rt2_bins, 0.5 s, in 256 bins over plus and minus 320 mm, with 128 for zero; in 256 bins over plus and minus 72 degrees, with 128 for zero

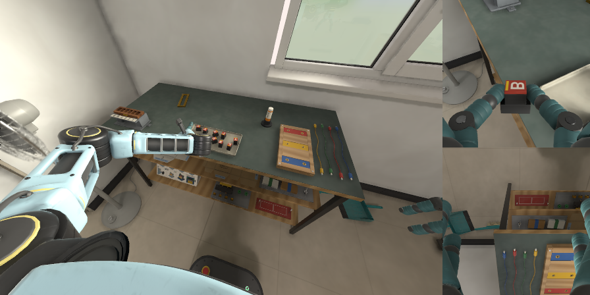R 325 -375 1053, 0 0 -100, 0 100 0, 112, tips 19 -66 131, 19 66 131, -19 66 131, -19 -66 131. L 536 371 894, 42 80 -42, 88 -47 -1, 112, tips 19 92 115, 19 -92 115, -19 -17 134, -19 16 134. Base. Head 17 48. Camera 127 24 1362, 64 20 -74, 30 -95 0

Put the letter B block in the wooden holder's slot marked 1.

0 128 128 128 128 128 128 0 128 128 128 128 128 128 128 128 128 128 128 128 138 118 129 135 125 135 0 128 128 128 128 128 128 128 128 128 128 128 128 128 128 128 128 128
